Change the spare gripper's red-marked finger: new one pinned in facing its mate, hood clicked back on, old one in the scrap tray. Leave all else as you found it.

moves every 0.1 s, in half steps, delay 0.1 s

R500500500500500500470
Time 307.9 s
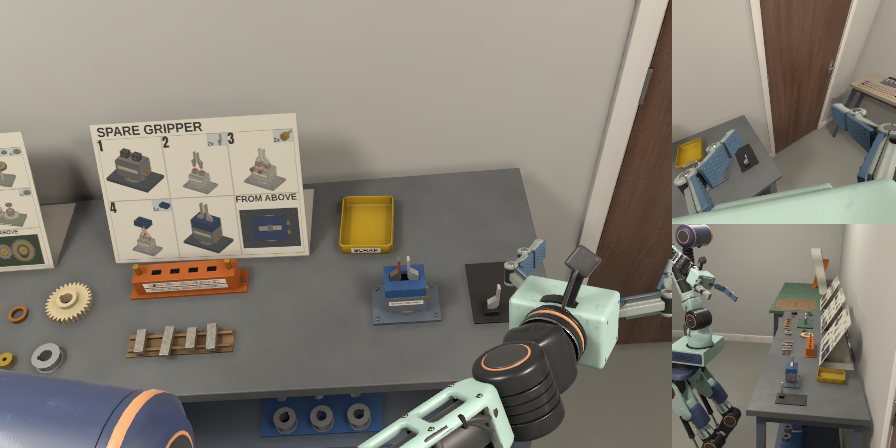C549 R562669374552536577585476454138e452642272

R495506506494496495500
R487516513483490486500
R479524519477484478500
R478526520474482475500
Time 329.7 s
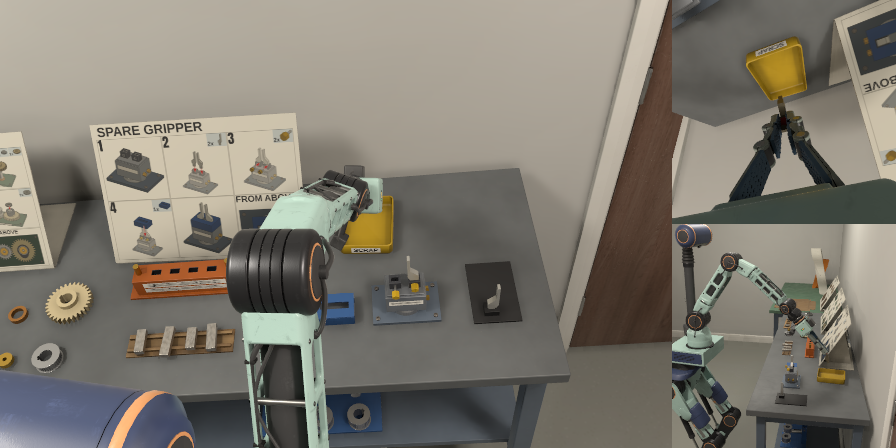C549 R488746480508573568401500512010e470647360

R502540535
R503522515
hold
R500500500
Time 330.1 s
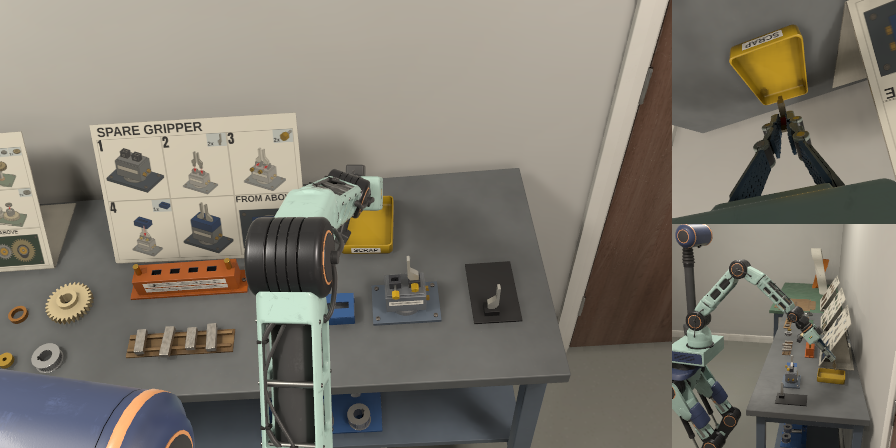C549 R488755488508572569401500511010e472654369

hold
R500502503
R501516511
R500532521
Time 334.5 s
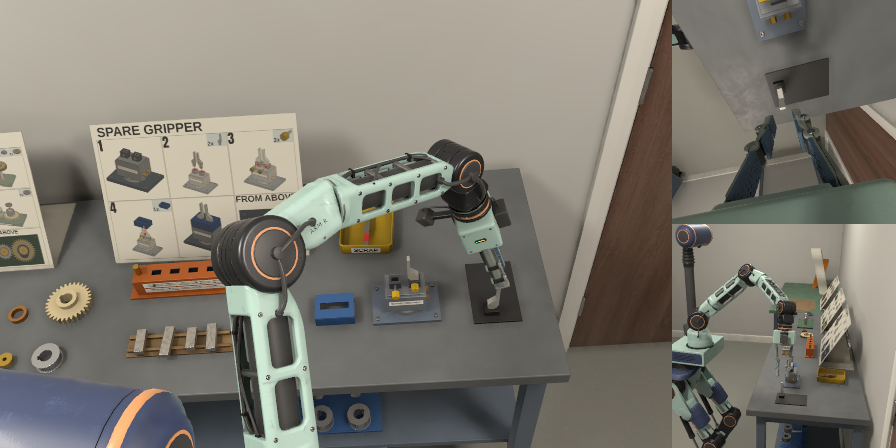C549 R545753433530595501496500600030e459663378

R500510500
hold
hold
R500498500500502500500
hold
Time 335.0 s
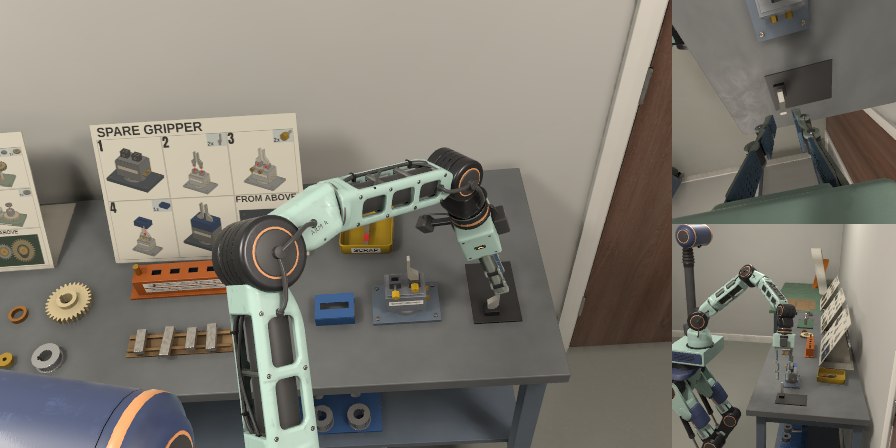C549 R545756433530595501496500600030e459664379

R500512500500502500492
R500532500500504500500
R499544502500506503500
R499546502500508503500e499526520
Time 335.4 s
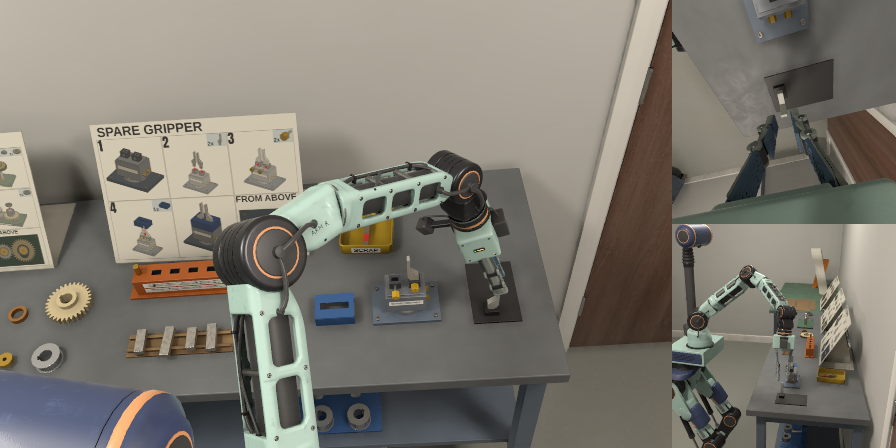C549 R545759433530595500499500600022e459665380

R501534498
R500516500500502500500
R500504500
hold
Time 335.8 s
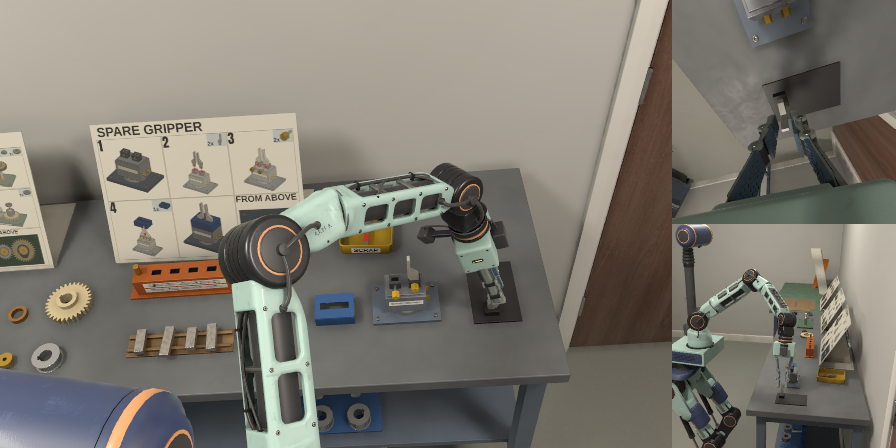C549 R545766433529596499502500600022e460669383

R500500500500500500478
R500500500
hold
hold
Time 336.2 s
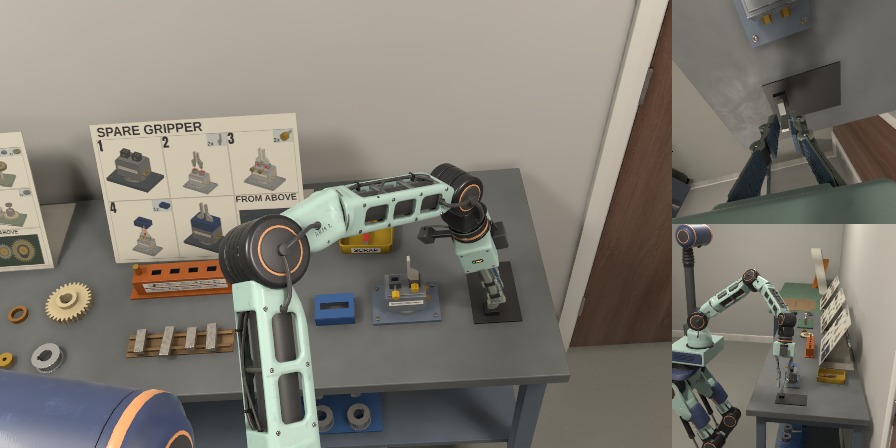C549 R545766433529596499502500600013e460669383

hold
hold
hold
hold
R500480500
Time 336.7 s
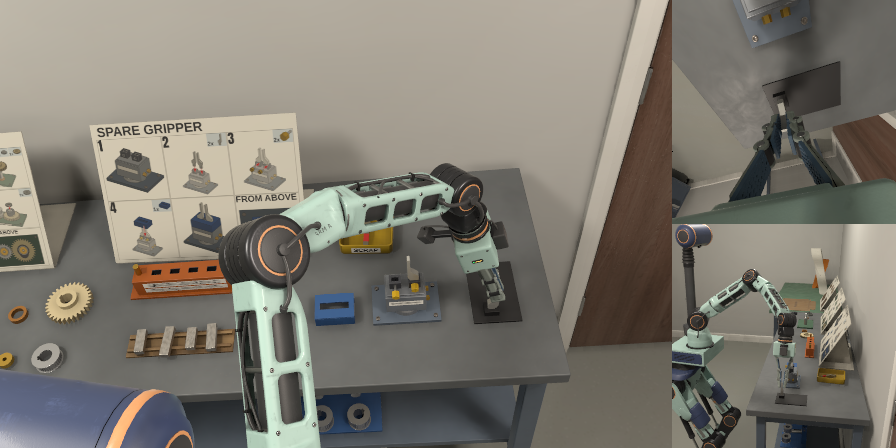C549 R545766433529596499502500600010e460669383

R498454499
R491426498
R481412497
R455414494
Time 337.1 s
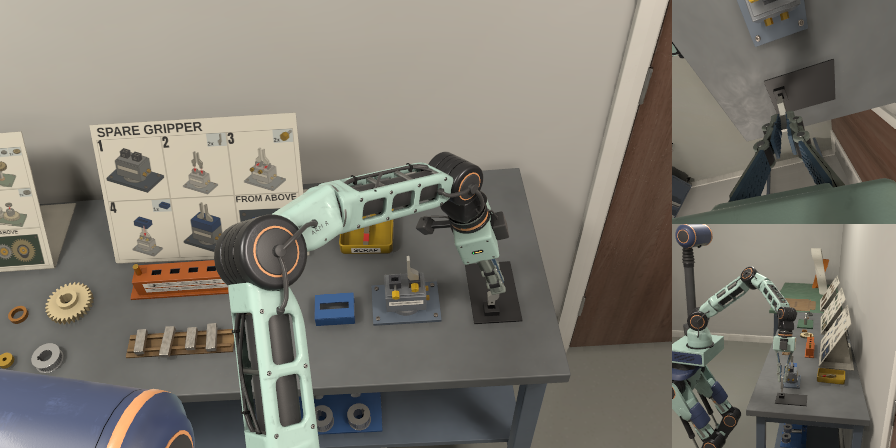C549 R545757433529596500502500600010e459665380

R429426488500498500500
R408446486
R398464485500498500500e431474448
R393476491498498499500e432482451
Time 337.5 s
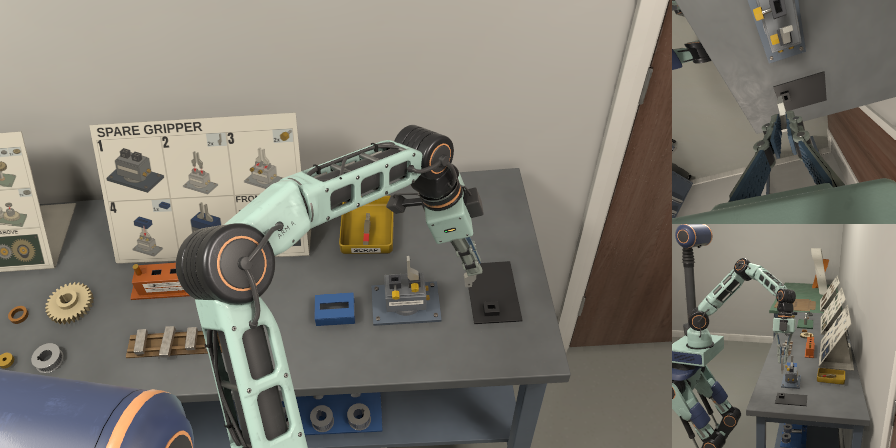C549 R531741431529596501501499600010e450656369

R392482501498498499500e442488457
R403496523e453506482
R413512545e462524508
R445528550e480532527
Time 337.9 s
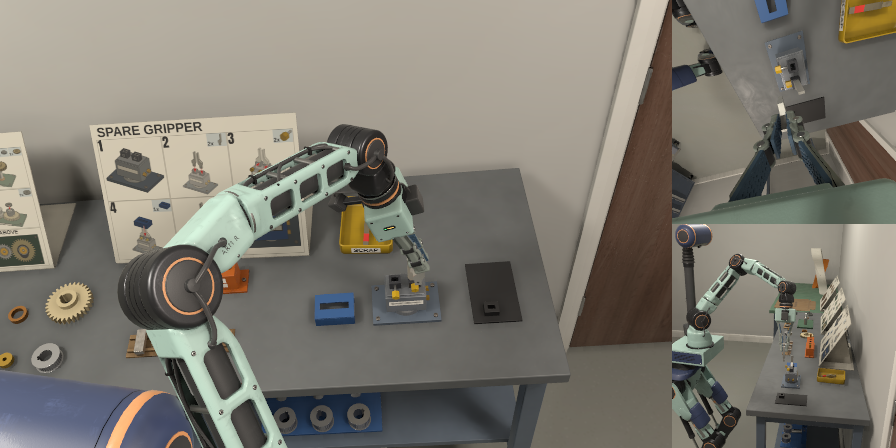C549 R508737431530595502500498600010e437654360

R477532540e494528532
R496522523
hold
R500500500
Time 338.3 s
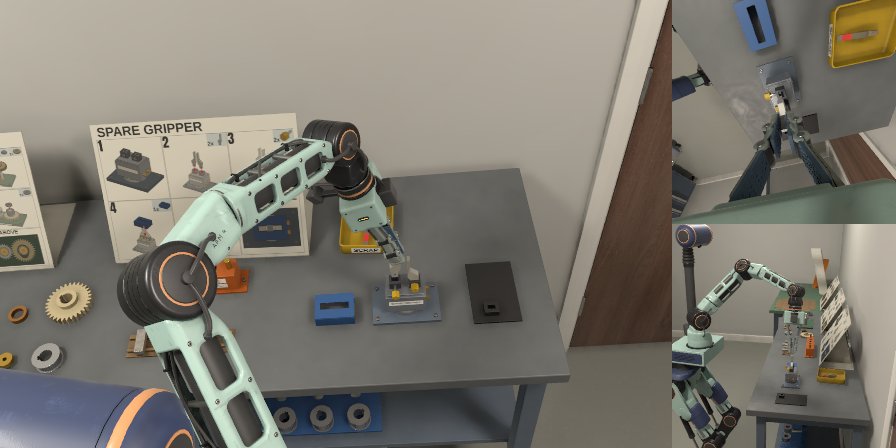C549 R501742440530595500500500600010e434660366

hold
hold
R500504500
R500508500
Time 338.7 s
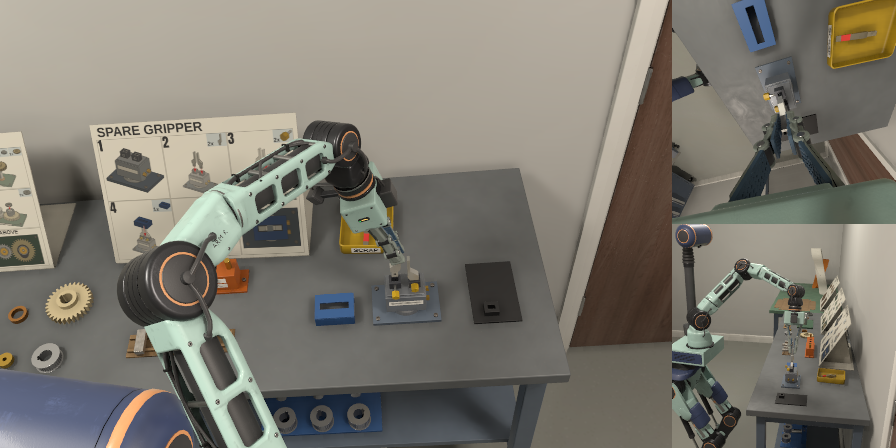C549 R501743440530596501500499600010e434660366

R500512500
R500512500
R500512500
R500510500
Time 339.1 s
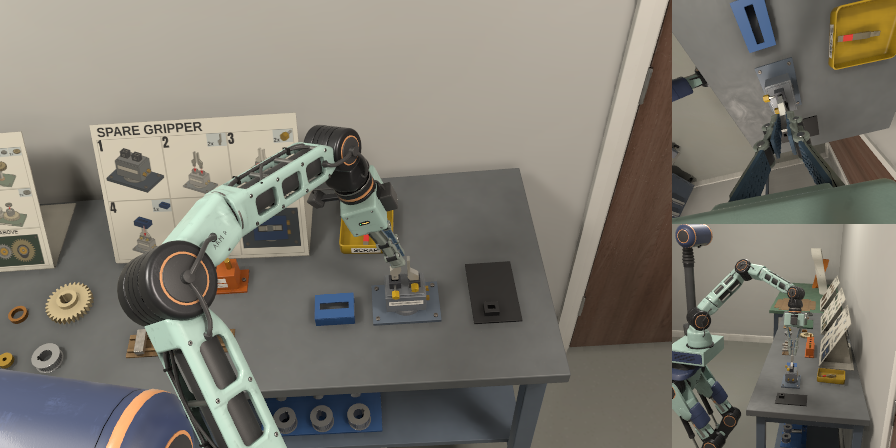C549 R501745440530596501500499600010e434660367

R500510500
R500510500
R500512500
R500512500
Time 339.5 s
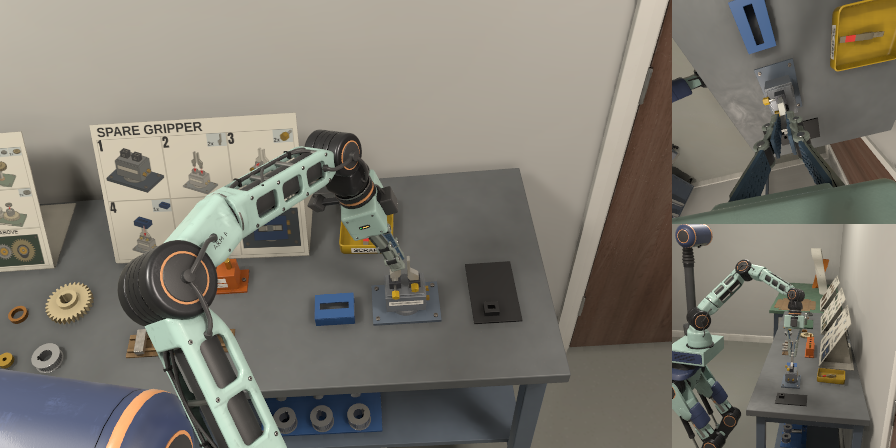C549 R500748440530596501500499600010e434661367

R500512500
R500510500
R500510500
R500508500
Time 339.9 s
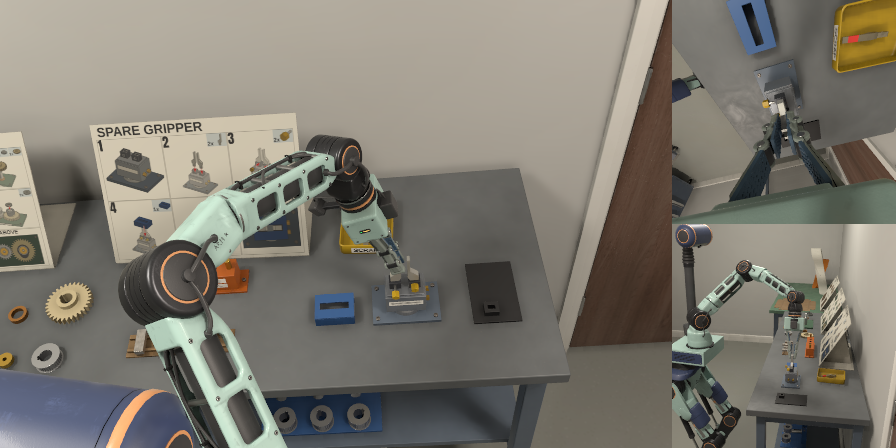C549 R500750440530596501500499600010e433662368

R500508500
hold
hold
R500504500
R500500500500500500516
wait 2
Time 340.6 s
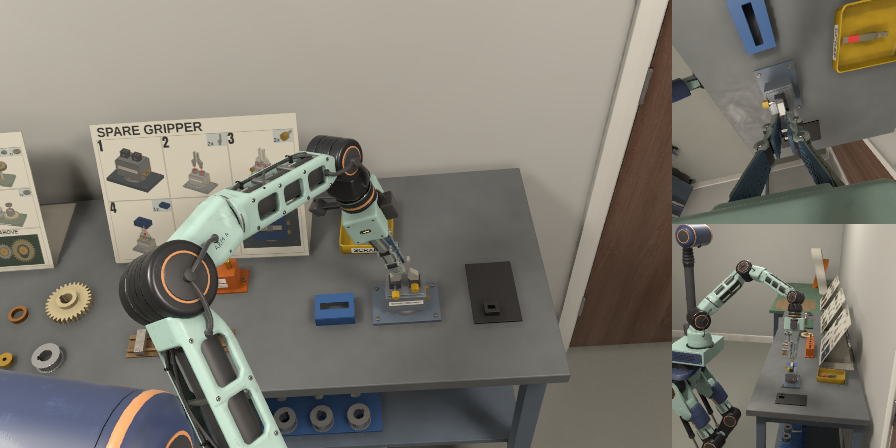C549 R501750440529596501500499600011e434662368

hold
R500494500
R500474500
R500454500
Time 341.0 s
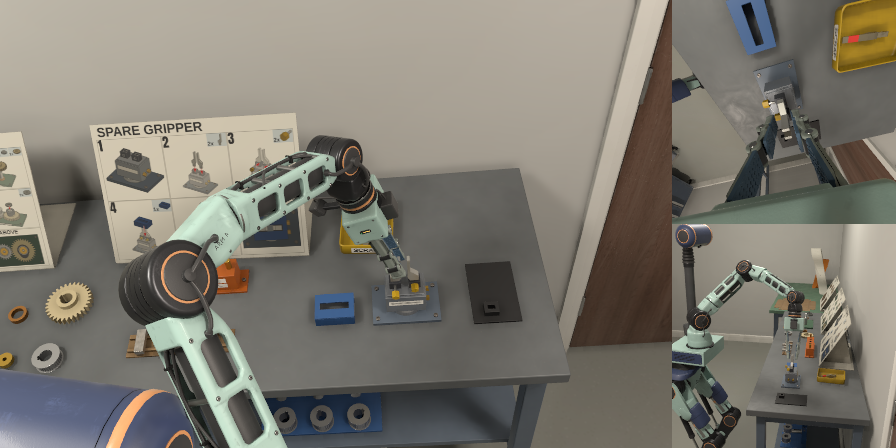C549 R501750440529596501500499600026e434661368

R501454493500494500500
R500466487500486500500
R498482480500474500500
R499492476498466499500
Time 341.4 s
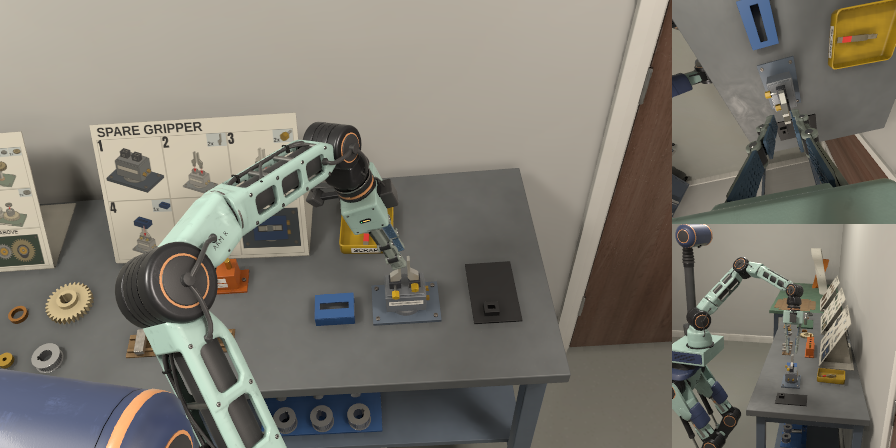C549 R501741439529596503495499600026e435657363

R499498473498464499500e509468458
R499502473500464500500e512468458
R501504474500464500500
R501506474500464500474
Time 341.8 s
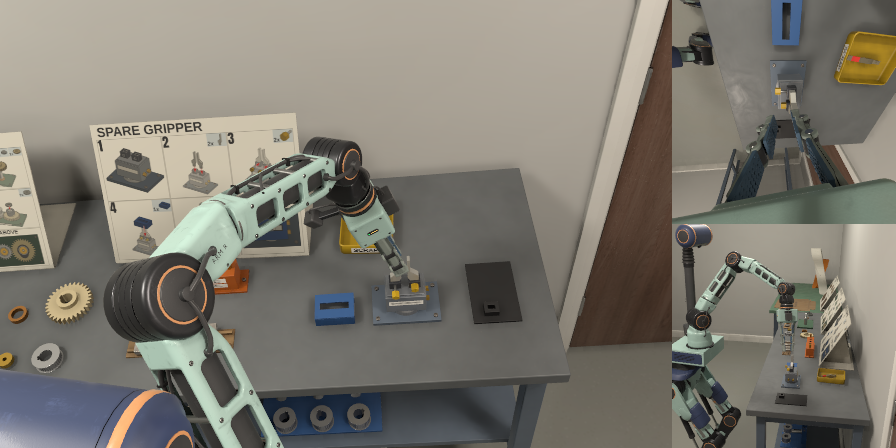C549 R500740433528595510469499595026e437649354

R500510479498464499500
R498512480498464499500
R500514482500464500500
R500516482500464500500
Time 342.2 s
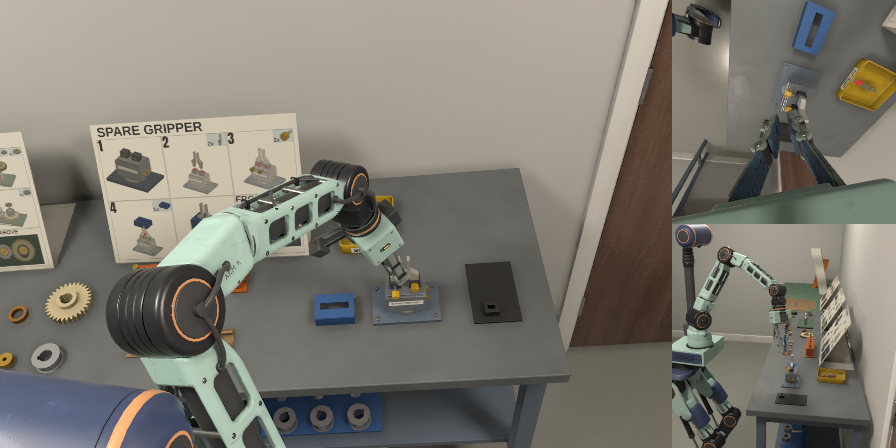C549 R500742428525595517444500583008e443643345

R502518486500464500500
R499522489500464500500
R500524487500464500500
R499524489500464500500
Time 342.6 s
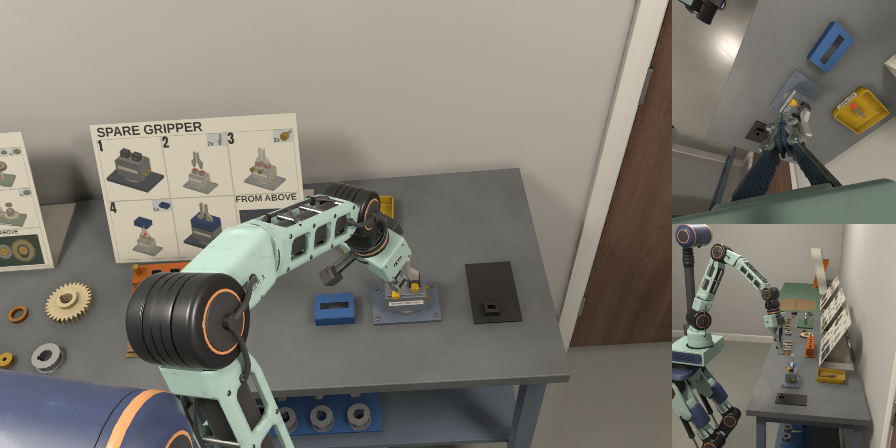C549 R500746425520595524423500564000e451638340

R499526492500464500500
R501528493499464502500
R501528496500464500500
R500528497500464500500
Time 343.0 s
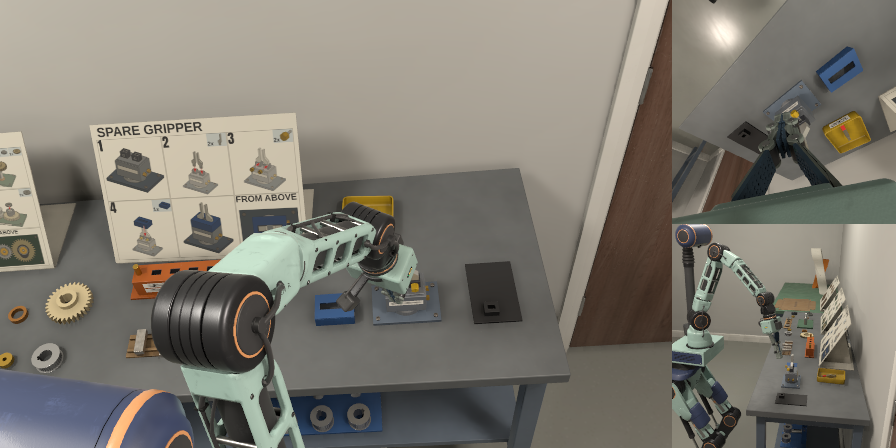C549 R500752423512595528409500541000e458637339

R497528500500464500500
R499526504500464500500
R499526507500464500500
R498524509502466501500
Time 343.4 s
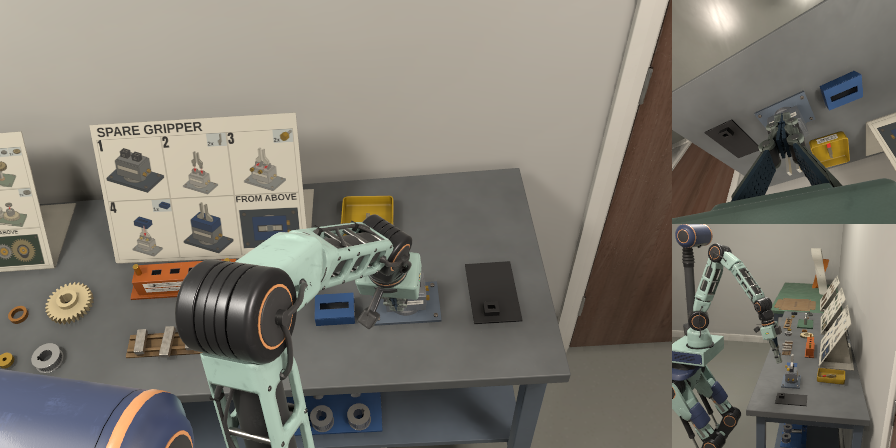C549 R500758423505595530401500515000e463638342

R501514506502480501500
R502504501
hold
hold
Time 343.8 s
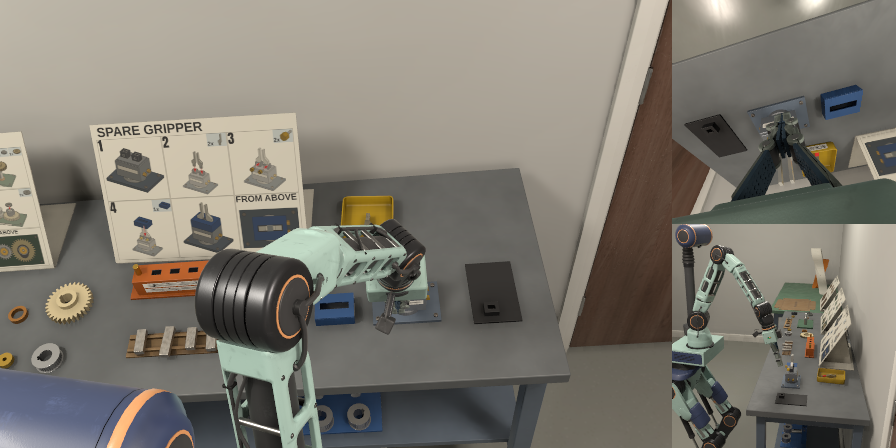C549 R500762424500595531400500499000e466639345

hold
R499502504
R499504510
R500504513498500499500
R499502510
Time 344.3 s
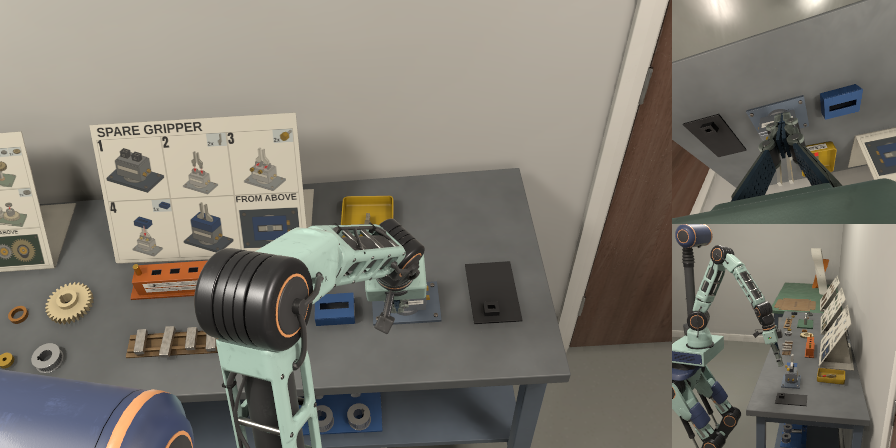C549 R500762425500595531400500500000e466639346

R499502510
R501500511
R501500511
R499500510
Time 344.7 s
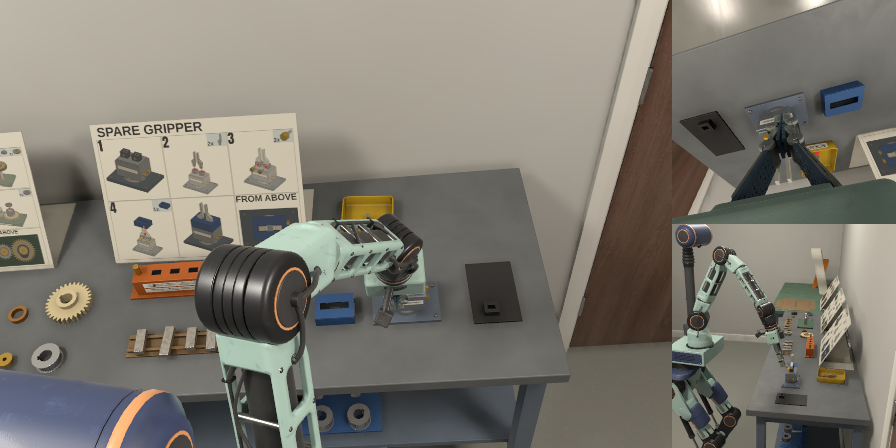C549 R500762428500595531400500500000e465640348

R498500512
R500500513
R499500510
hold
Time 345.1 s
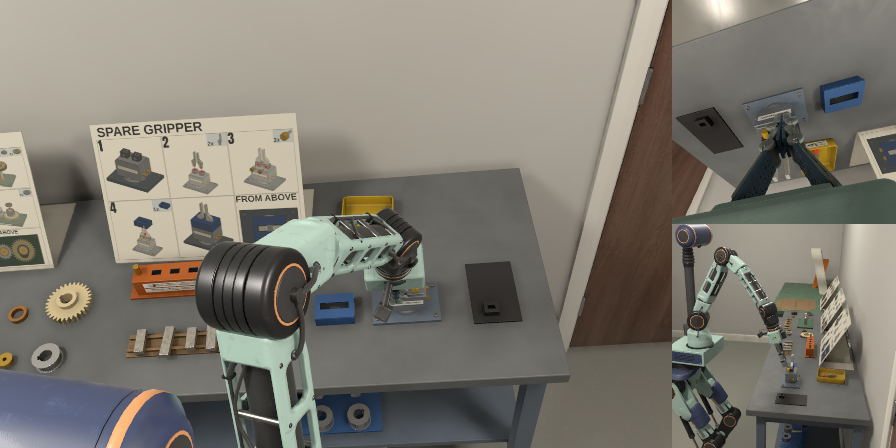C549 R500762430500595531400500500000e465641350

R500500503
hold
hold
R494492485500500500540
R483484470500500500540
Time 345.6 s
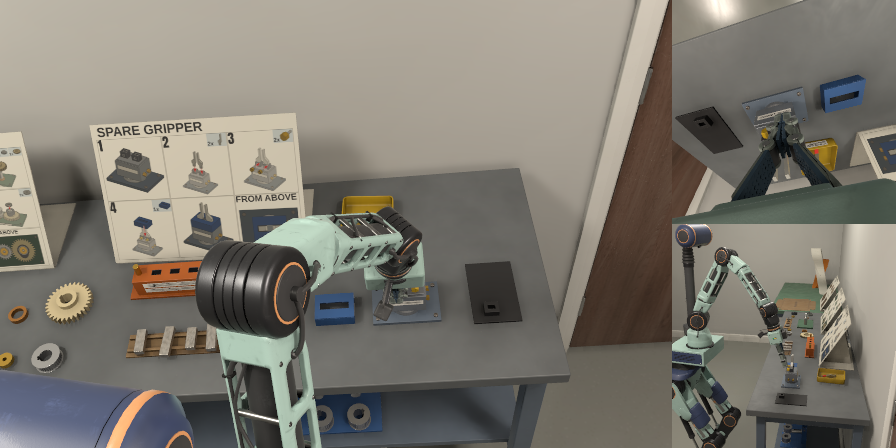C549 R500762430500595530400500500000e465641350

R454488474500500500540
R426498495500500500540e470494480
R412512515497500500540
R413522523497500500540
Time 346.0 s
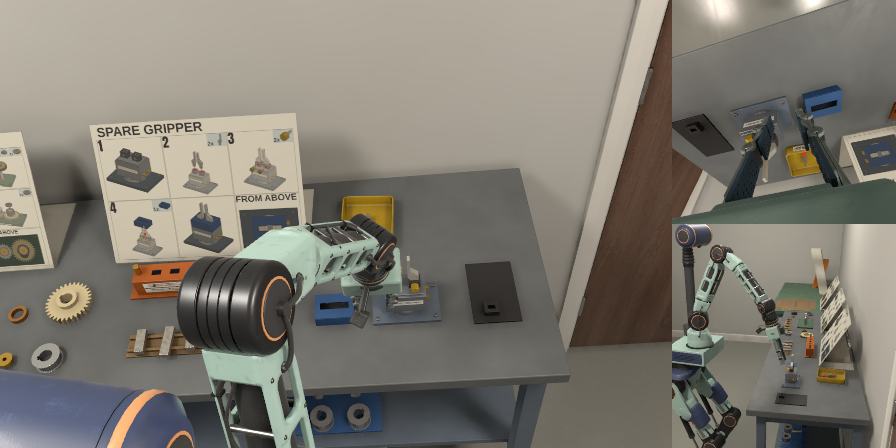C549 R488760427500595531400500500045e462638343

R425532531498500499540
R435540534500500500534
R452534530
R472524521
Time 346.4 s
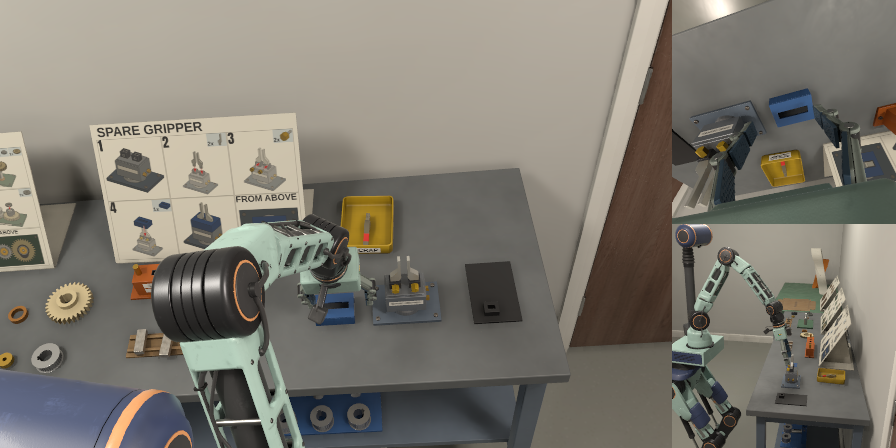C549 R473768434501596529400501500100e453642349

R487510510
hold
R500500500
hold
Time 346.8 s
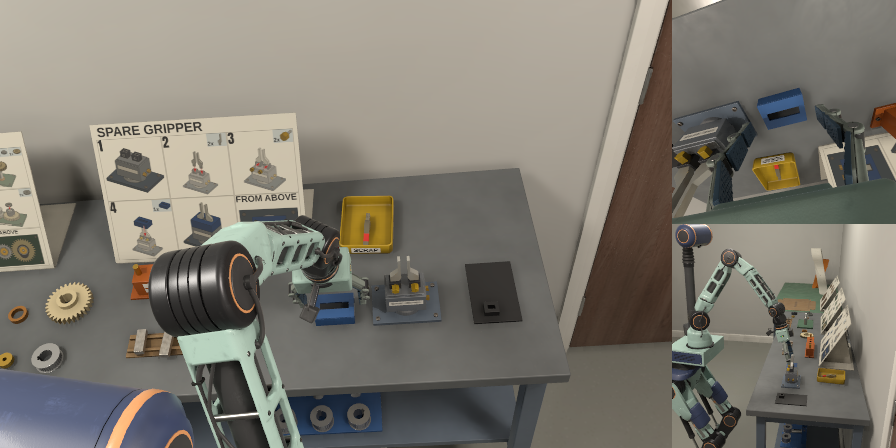C549 R470770436500596530400500500100e451644353

R500504500499500502492
R500518503
R501532506500498500500
R501538506
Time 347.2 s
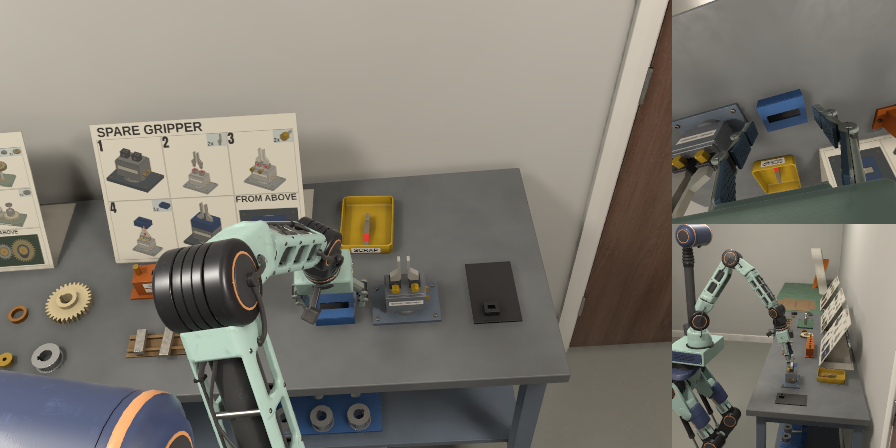C549 R470773436500596529400500500092e452645354

R500532503
R499520502
R499508502
hold
